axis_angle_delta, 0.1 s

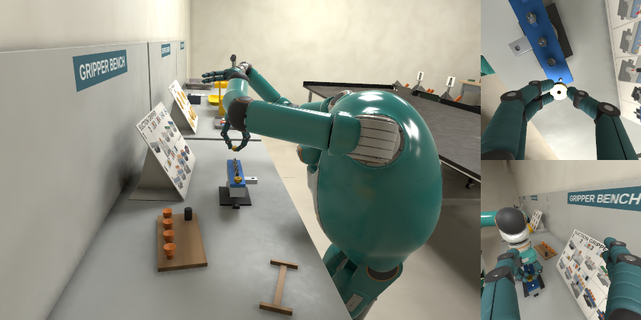R 523 -285 378, 24 96 -13, 97 -24 3, 126, tips 0 -75 146, 12 74 147, -12 74 147. L 428 -131 163, 1 2 -100, 98 -19 1, 17, tips 0 17 146, 12 -18 146, -12 -17 146. Base. Camera 222 1000 536, 15 -93 -35, -98 -18 5

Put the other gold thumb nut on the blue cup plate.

right position: 0.0 0.0 0.0
left position: 0.2 0.0 -0.8; rotation: 1.00 0.08 0.00 1.5; gripper: 0.2; thumb: 0.0 -0.9 -0.3; index: 0.0 0.6 -0.2; middle: 0.0 0.7 -0.2
base: 0.0 0.0 0.0
